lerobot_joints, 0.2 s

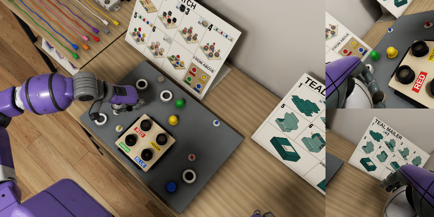R joints 144 52 -73 113 -97 98 -122, 500 -180 269, 0 0 -100, 100 0 0, 96, tips 15 -12 123, 21 106 124, 4 106 125, -13 107 122. L joints 111 79 -71 111 84 -61 11, 521 317 77, 0 0 -100, -93 38 0, 10, tips 18 -29 106, 18 -64 108, 7 -44 65, -10 -41 58. Torso joints 330. Base. Camera 350 -79 987, 26 33 -91, 77 -63 0
{"right_j1.pos": 144.1, "right_j2.pos": 52.4, "right_j3.pos": -72.5, "right_j4.pos": 112.6, "right_j5.pos": -97.2, "right_j6.pos": 98.0, "right_j7.pos": -121.8, "right_grip.pos": 100, "right_thumb_x.pos": 14.9, "right_thumb_y.pos": -12.0, "right_thumb_z.pos": 123.1, "right_index_x.pos": 21.1, "right_index_y.pos": 105.6, "right_index_z.pos": 124.2, "right_middle_x.pos": 3.9, "right_middle_y.pos": 106.3, "right_middle_z.pos": 125.3, "right_ring_x.pos": -12.6, "right_ring_y.pos": 106.7, "right_ring_z.pos": 121.6, "left_j1.pos": 110.9, "left_j2.pos": 78.9, "left_j3.pos": -71.2, "left_j4.pos": 110.8, "left_j5.pos": 83.5, "left_j6.pos": -60.7, "left_j7.pos": 10.7, "left_grip.pos": 11, "left_thumb_x.pos": 17.7, "left_thumb_y.pos": -28.9, "left_thumb_z.pos": 106.2, "left_index_x.pos": 17.6, "left_index_y.pos": -63.9, "left_index_z.pos": 107.6, "left_middle_x.pos": 6.5, "left_middle_y.pos": -44.2, "left_middle_z.pos": 65.0, "left_ring_x.pos": -9.9, "left_ring_y.pos": -41.3, "left_ring_z.pos": 58.2, "t1.pos": 329.8, "forward.pos": 0.0, "left.pos": 0.0, "turn_left.pos": 0.0}

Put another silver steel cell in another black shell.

{"right_j1.pos": 144.1, "right_j2.pos": 52.4, "right_j3.pos": -72.5, "right_j4.pos": 112.6, "right_j5.pos": -97.2, "right_j6.pos": 98.0, "right_j7.pos": -121.8, "right_grip.pos": 100, "right_thumb_x.pos": 14.9, "right_thumb_y.pos": -12.0, "right_thumb_z.pos": 123.1, "right_index_x.pos": 21.1, "right_index_y.pos": 105.6, "right_index_z.pos": 124.3, "right_middle_x.pos": 3.9, "right_middle_y.pos": 106.3, "right_middle_z.pos": 125.3, "right_ring_x.pos": -12.6, "right_ring_y.pos": 106.7, "right_ring_z.pos": 121.6, "left_j1.pos": 109.9, "left_j2.pos": 80.0, "left_j3.pos": -70.6, "left_j4.pos": 121.9, "left_j5.pos": 79.4, "left_j6.pos": -61.6, "left_j7.pos": 20.5, "left_grip.pos": 7, "left_thumb_x.pos": 17.3, "left_thumb_y.pos": -30.6, "left_thumb_z.pos": 104.9, "left_index_x.pos": 18.7, "left_index_y.pos": -60.5, "left_index_z.pos": 105.7, "left_middle_x.pos": 6.5, "left_middle_y.pos": -44.9, "left_middle_z.pos": 64.6, "left_ring_x.pos": -9.9, "left_ring_y.pos": -41.0, "left_ring_z.pos": 58.3, "t1.pos": 329.8, "forward.pos": 0.1, "left.pos": 0.1, "turn_left.pos": 0.0}
